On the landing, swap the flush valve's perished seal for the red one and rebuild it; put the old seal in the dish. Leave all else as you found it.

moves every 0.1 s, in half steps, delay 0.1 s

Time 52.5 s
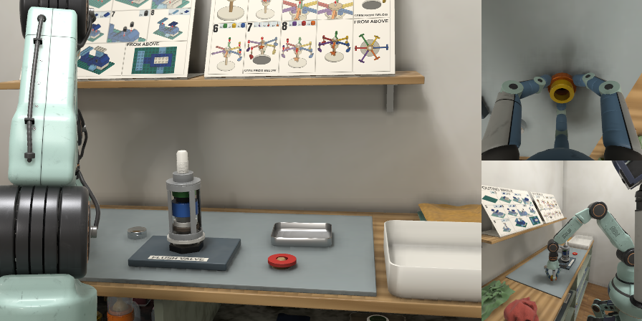C511 R407602561500600500420500560038t500473646i524514646m476513646e428484499

Rt500516493i480488490m520488490
R500500500t500505499i493496498m507496498
Rt500499500i501500500m499500500
R500500500t500497500i503502500m497501500
Rt500495500i504502500m496502500
Rt500483500i515509500m485509500
R500496500t500479500i517510500m480513499
R500484500t500484500i514508500m479513499
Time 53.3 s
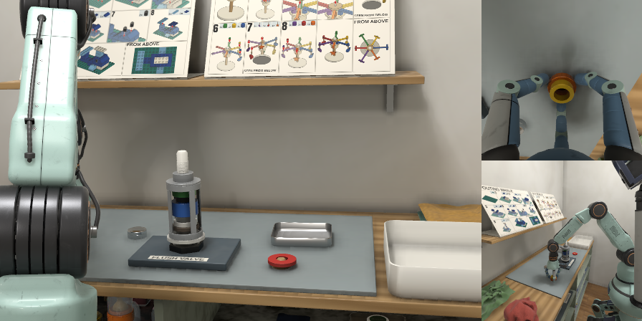C511 R407602561500600500420500560060t500461647i533519646m467518647e428483499

R501468501m490506499
R506442500m499501500
R515422498500502500500m503498501
R536418493
R553422492500502500500
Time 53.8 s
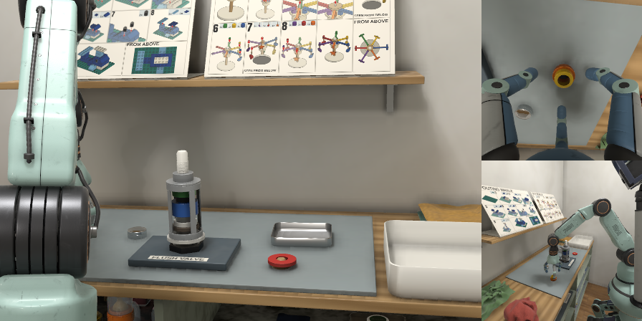C511 R408590561500600500420500560086t500450647i543525646m455526646e430478493

R562424491
R565426491500502500500
R566426490
R566424490499502499500
R565424491499504499500
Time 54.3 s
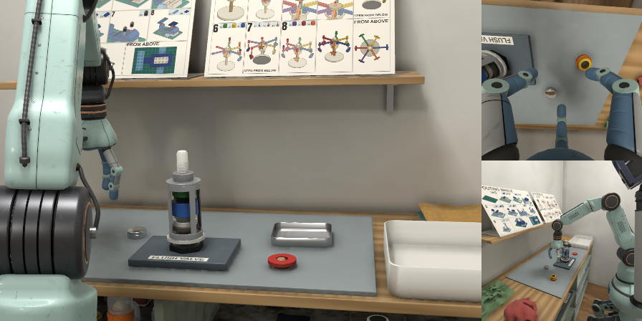C511 R425569558499600501421499562084t500450647i543525646m456525647e437471480

R565428491
R566430490
R572432489499502499500
R579446488499504499500
R587462487
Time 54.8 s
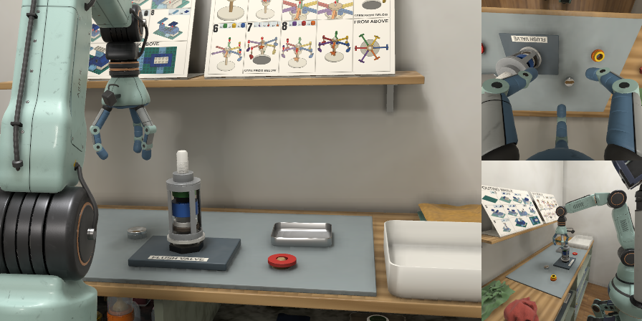C511 R444548556500600500423500564084t500450647i543525646m456525647e441467471

R590480487500502500500
R584494487
R565500491500502497500
R544502494
R522502496
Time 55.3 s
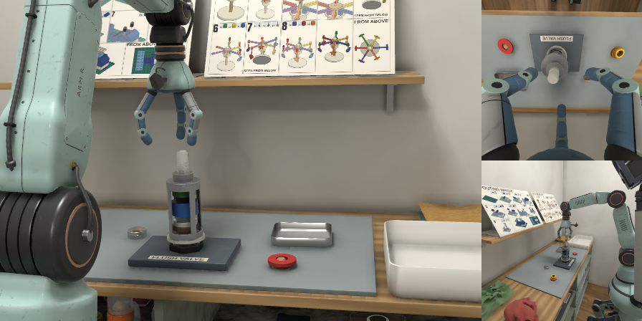C511 R467543552500600500424500565084t500450647i543525646m456525647e445467470

hold
R500500500500500500500
hold
hold
R499520501
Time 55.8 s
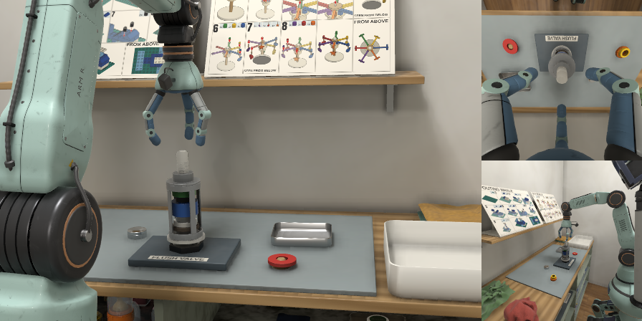C511 R469543552500600500424500565084t500450647i543525646m456525647e445467470

R499540501
R500558500
R501570499
R500568500
R500560500
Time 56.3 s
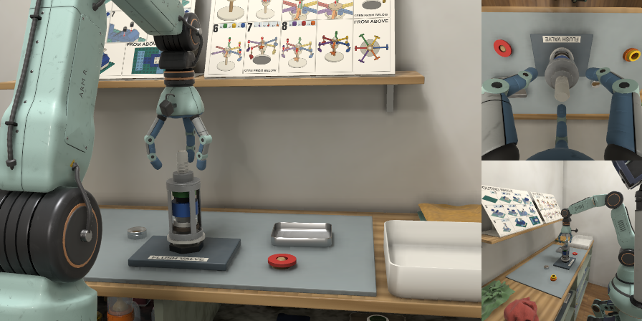C511 R469557552500600500424500565084t500450647i543525646m456525647e445468472

R499544499
R500528500
R500514500
hold
hold
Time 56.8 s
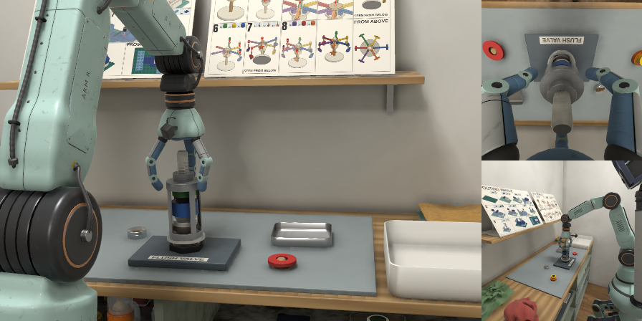C511 R469566552500600500424500565084t500450647i543525646m456525647e446469476

hold
Rt500505500i496497500m504498500
hold
Rt500505500i496497500m504498500
Rt500505500i496498500m504498500
Rt500505500i496498500m504498500
Rt500505500i496498500m505497500
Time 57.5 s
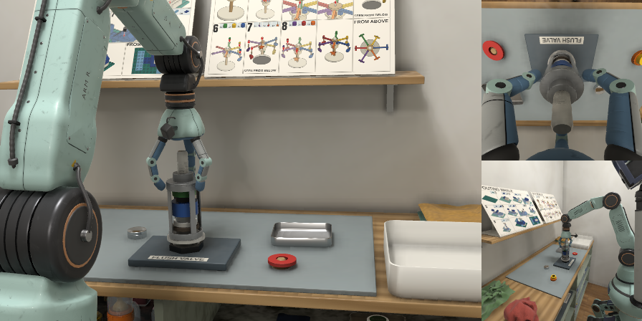C511 R469566552500600500424500565073t500456647i538522646m461522647e446469475

Rt500505500i496498500m505497500
Rt500499500i496498500m505497500
Rt500501500i499499500m502499500
Rt500515496i482490495m518489494
Rt500530490i466480485m534480484
Rt500538483i456475474m544475473
R500496500
R500488500
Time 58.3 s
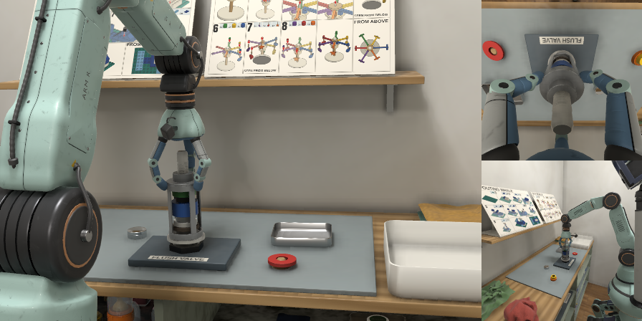C511 R469566552500600500424500565062t500461646i534520646m466519646e446469475

R500482500
R499478499t500535485
R500486500
hold
hold
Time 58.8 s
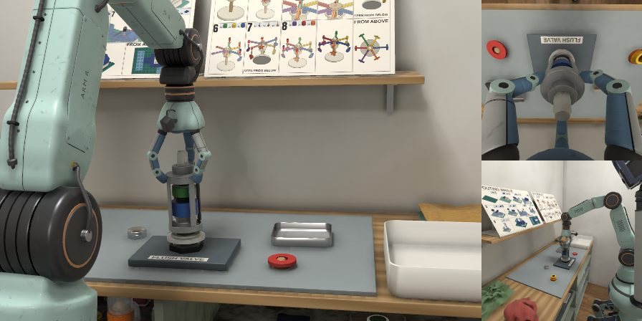C511 R469562552500600500424500565062t500462645i534520646m466520646e446469474

hold
R500482500
R500460500
R500432500
R499410501
R499398501
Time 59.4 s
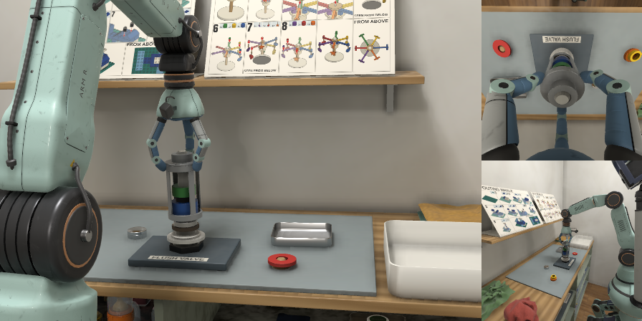C511 R469554552500600500424500565062t500462645i534520646m466520646e445468472

R500396500
R500396500
R497396503
R479416511
R456438522
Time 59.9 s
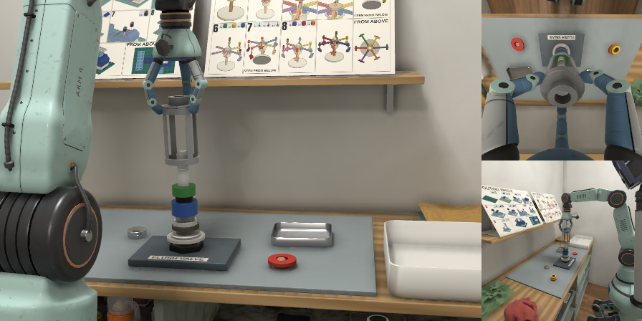C511 R468523552500600500424500566062t500462645i534520646m466520646e444467469

R430472536
R414506544
R410530545
R414546541
R423558538
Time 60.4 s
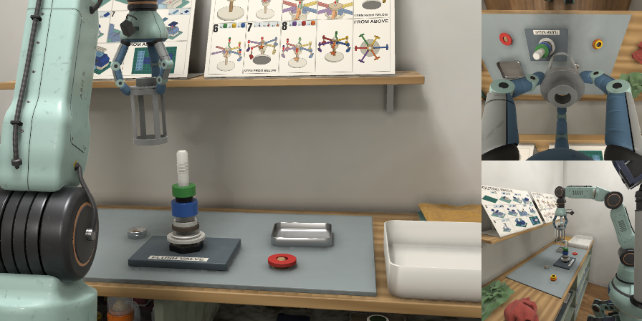C511 R450520561500600500424501566062t500462645i534520646m466520646e442469476

R428566535
R431568535
R428570535
R429570533
R428572535
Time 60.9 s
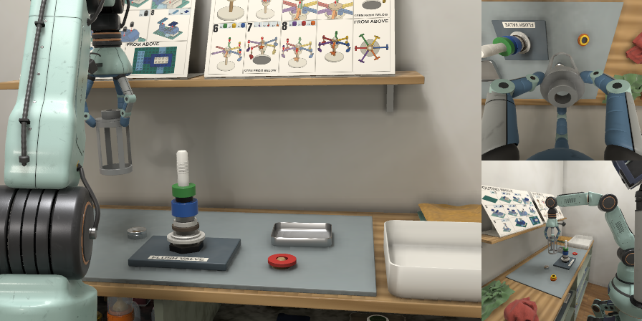C511 R429538571500600500424501566062t500462645i534520646m466520646e437473485

R431570535
R431568535
R431570535
R432570533
R441570530
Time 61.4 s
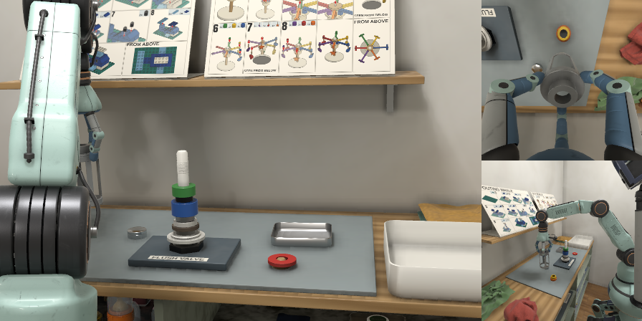C511 R409558581500600500424500566062t500462645i534520646m466520646e429482498

R449570524i457475474m544476474
R471558514
R490544505
R500530500
R500522500
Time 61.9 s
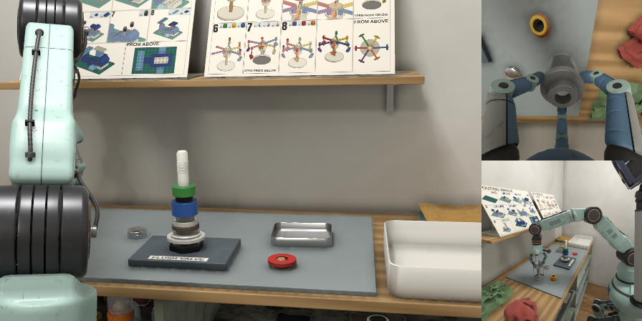C511 R399575586500600500424500565062t500462645i534520646m466520646e423491506

R500512500
hold
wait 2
Rt500527491i465480483m535481483
R500498500t500509498i487492497m513493497
Rt500499500i501500500m499500500
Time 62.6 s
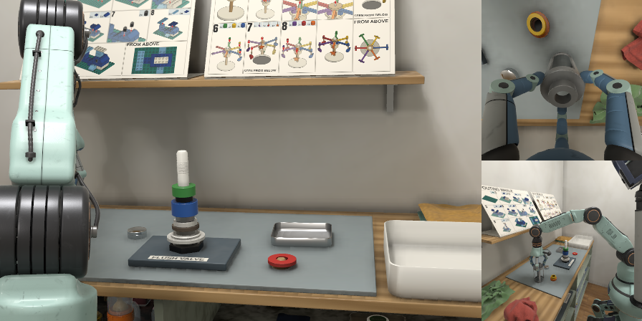C511 R399577586500600500424500565062t500462646i534520646m466520646e423491506

Rt500497500i502501500m497501500
Rt500496500i504502500m496502500
R500496500t500491500i507504500m493504500
R500482500
R501462499t500495501i504502500m496502500
